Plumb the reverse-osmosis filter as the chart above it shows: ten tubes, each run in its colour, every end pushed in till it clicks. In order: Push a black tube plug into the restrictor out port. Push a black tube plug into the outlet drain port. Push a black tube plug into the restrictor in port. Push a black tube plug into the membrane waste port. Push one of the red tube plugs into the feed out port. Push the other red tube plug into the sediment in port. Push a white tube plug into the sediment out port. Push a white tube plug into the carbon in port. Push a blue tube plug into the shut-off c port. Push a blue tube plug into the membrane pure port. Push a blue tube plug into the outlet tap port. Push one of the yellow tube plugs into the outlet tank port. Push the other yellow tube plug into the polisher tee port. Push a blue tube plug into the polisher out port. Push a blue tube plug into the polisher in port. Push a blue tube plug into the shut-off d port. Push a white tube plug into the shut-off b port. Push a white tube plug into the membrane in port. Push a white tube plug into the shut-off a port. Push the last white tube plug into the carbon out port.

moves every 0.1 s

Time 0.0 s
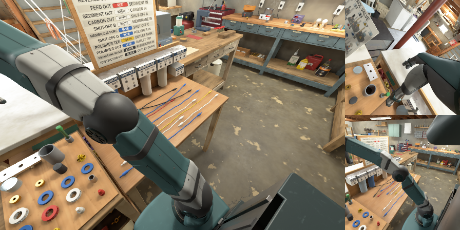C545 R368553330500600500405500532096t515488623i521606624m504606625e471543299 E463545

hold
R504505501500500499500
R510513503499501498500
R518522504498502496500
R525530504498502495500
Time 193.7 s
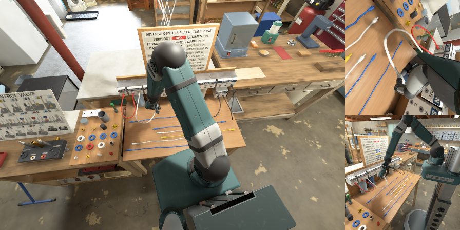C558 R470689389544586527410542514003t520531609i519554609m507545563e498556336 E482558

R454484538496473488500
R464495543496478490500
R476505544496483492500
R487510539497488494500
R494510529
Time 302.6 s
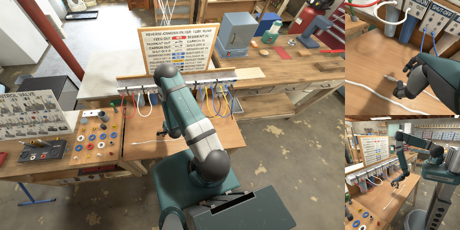C558 R483723359468594494497506600018t517524606i517570608m506544574e495584352 E482558

R498528513507494497500
R499518513504497498500
R499509510
R500504505501500500500
hold
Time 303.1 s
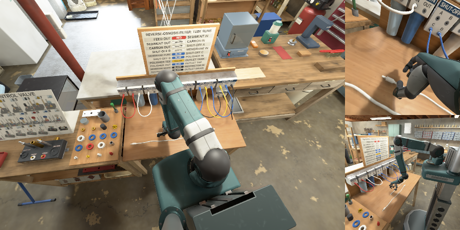C558 R482729364470595497492500600018t517524606i517570608m506543574e495594354 E482558

hold
R500500501
hold
hold
hold
R495508499500498500500t501505500i501495500
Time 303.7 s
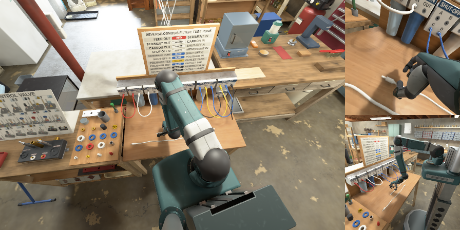C558 R482730364470595498492500600018t517524606i517570608m506543574e495594355 E482558

R489516499500497500500
R487523499500496500500i501495500
R488524499500497500500i500495500
R493522499500498500500i500495500
R498516500t500501500i500495500
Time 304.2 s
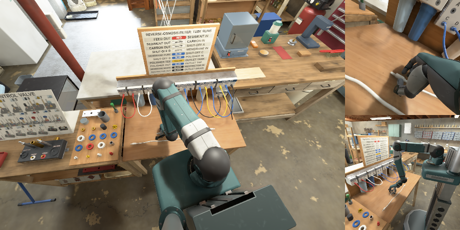C558 R477741364471595496487500599009t518529606i518562608m506543574e491605354 E482558

R500509500t500503500i501495500
Rt500504500i501495500
Rt500504500i501495500
Rt500501500i500499499
Rt501505497i501494496m500500498
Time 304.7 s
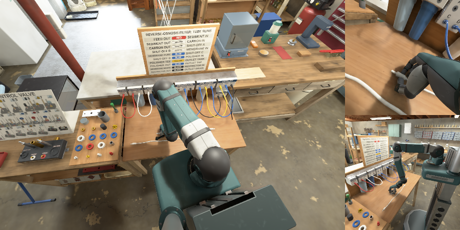C558 R477742364470595496487500599004t518532606i519558608m506543574e491607354 E482558

Rt501512493i502488492m500500497
Rt502518490i504483489m500500497
Rt501512494i502487493m500500497
Rt501509496i502490495m500500497
Rt500507497i501492496m500500497
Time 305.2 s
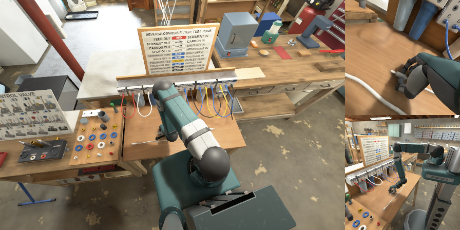C558 R477742364470595496487500599001t518534606i520557608m506544569e491607354 E482558

Rm500500497
Rm500500497
hold
Rm500500497
hold
hold
Rm500501498
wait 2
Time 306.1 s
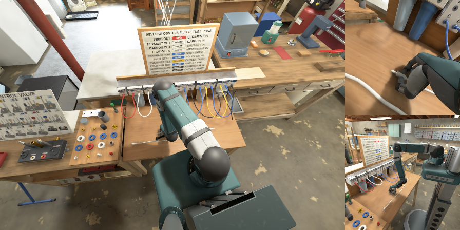C558 R477742364471595496487500599002t518534606i518557608m507545563e491607354 E482558

hold
hold
R500490500
R500478500499501501500
R500466499496506503500
R501459498491511505500
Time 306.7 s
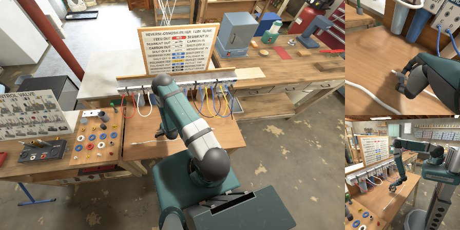C558 R477732363468594494492504600002t518534606i518557608m507545563e491599353 E482558

R502449496488515506500t501508496i502490495
R502441494486518507500t501510495i502489494
R502436491485520507500t502512494i503487493
R503434492484521506500t502514492i503485491
R505434497484523506500t502515491i503484490
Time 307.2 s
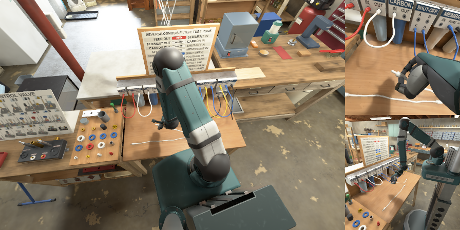C558 R478701360453587485524529593001t518534606i519556608m507545563e498564342 E482558

R509437506485525505500t502517490i504483488
R516451522486528505500
R521468538487531504500
R525485549488532504500
R526497554488532504500
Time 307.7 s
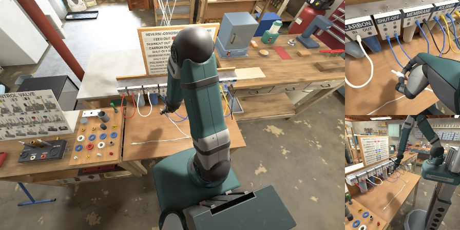C558 R487682375439579494561551560001t517535606i519556608m507545563e512544330 E482558

R527504556489532504500
R525506557489531503500
R520509555490528503500
R514512552491525502500
R507513546493520502500
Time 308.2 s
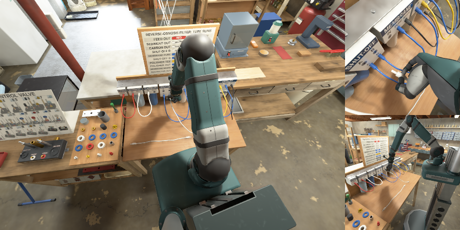C558 R495687403437576512577562514001t517535606i519556608m507545563e517554342 E482558

R502513539494516501500
R500511530497510501500
R499508522
R499504513
R499502506500500500500t502513493i503486492m500501499
